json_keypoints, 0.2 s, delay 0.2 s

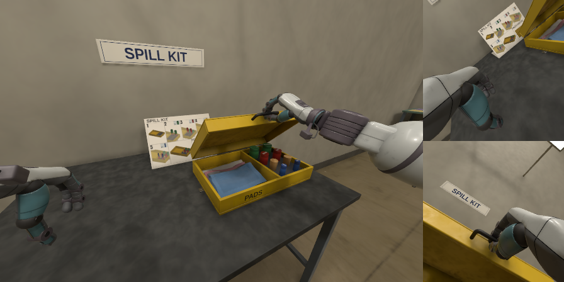R 708 -505 341, 86 1 -50, 50 0 86, 0, tips 22 53 151, 30 67 153, 6 65 152. L 620 166 183, 0 0 -100, -98 20 0, 62, tips 21 -17 153, 30 -99 154, 6 -99 154. Base. Head -25 22. Camera 263 -39 468, 84 -39 -38, -42 -91 0
{"right": {"points": [604.8, -506.1, 402.0, 703.4, -505.0, 332.8, 713.5, -504.9, 350.1], "thumb": [22.2, 53.2, 151.3], "index": [30.1, 67.1, 152.8], "middle": [6.3, 65.4, 152.4]}, "left": {"points": [619.6, 166.3, 302.7, 579.7, 174.5, 182.7, 659.8, 158.2, 182.8], "thumb": [21.0, -17.0, 153.1], "index": [30.0, -99.1, 154.5], "middle": [5.8, -99.2, 154.3]}, "base": [0.0, 0.0, 0.000], "head": [-0.437, 0.384]}

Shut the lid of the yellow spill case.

{"right": {"points": [563.0, -507.6, 368.2, 662.4, -506.2, 300.2, 672.3, -506.2, 317.6], "thumb": [23.2, 64.9, 146.9], "index": [29.6, 59.0, 149.6], "middle": [6.3, 64.5, 152.1]}, "left": {"points": [618.4, 166.3, 303.4, 578.9, 174.5, 183.2, 658.9, 158.1, 183.6], "thumb": [21.1, -17.0, 153.0], "index": [29.9, -98.4, 154.4], "middle": [5.8, -99.0, 154.3]}, "base": [0.0, 0.1, 0.000]}
